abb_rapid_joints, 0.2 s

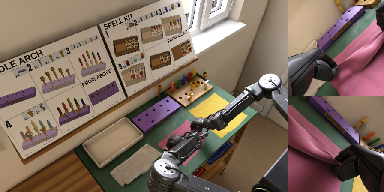R joints 96 32 -119 112 43 -63 99, 519 -85 11, 0 0 -100, 100 0 0, 0, tips 14 40 99, 17 51 104, 3 51 103, -11 51 103, -24 52 92. L joints 102 34 -119 117 48 -65 98, 507 89 48, 0 0 -100, -100 0 0, 0, tips 14 -47 98, 13 -56 105, 3 -51 104, -10 -50 102, -24 -52 92. Torso joints 647. Base. Camera 118 633 1091, 53 -45 -72, -65 -76 0
T_ROB_R: MoveAbsJ [95.7,31.6,-119.4,111.5,42.6,-63.2,99.5], vmax, fine, tool0;
T_ROB_R: g_MoveTo 0.0;
T_ROB_R: Set_thumb [14.3,40.4,98.9];
T_ROB_R: Set_index [17.5,51.1,103.7];
T_ROB_R: Set_middle [3.0,50.9,103.5];
T_ROB_R: Set_ring [-10.5,50.7,102.6];
T_ROB_R: Set_little [-23.6,52.0,91.8];
T_ROB_L: MoveAbsJ [101.6,33.7,-119.1,116.7,48.0,-65.2,98.3], vmax, fine, tool0;
T_ROB_L: g_MoveTo 0.0;
T_ROB_L: Set_thumb [13.9,-47.4,98.4];
T_ROB_L: Set_index [13.2,-56.4,104.7];
T_ROB_L: Set_middle [3.4,-51.2,103.6];
T_ROB_L: Set_ring [-10.5,-50.0,102.1];
T_ROB_L: Set_little [-23.6,-52.2,91.6];
Set_torso [646.7];
Set_base [0.0,0.0,0.0];

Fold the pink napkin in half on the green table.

T_ROB_R: MoveAbsJ [95.3,31.4,-119.6,111.2,42.5,-63.1,99.5], vmax, fine, tool0;
T_ROB_R: Set_thumb [15.5,51.0,93.6];
T_ROB_R: Set_index [17.0,39.9,99.9];
T_ROB_R: Set_middle [3.2,47.2,102.1];
T_ROB_R: Set_ring [-10.5,48.5,101.6];
T_ROB_R: Set_little [-22.7,50.5,91.8];
T_ROB_L: MoveAbsJ [101.6,33.6,-119.1,116.6,48.0,-65.2,98.3], vmax, fine, tool0;
T_ROB_L: Set_thumb [17.8,-69.2,81.6];
T_ROB_L: Set_index [16.6,-34.2,96.2];
T_ROB_L: Set_middle [3.8,-43.7,100.8];
T_ROB_L: Set_ring [-10.5,-50.8,102.1];
T_ROB_L: Set_little [-23.5,-52.6,91.6];
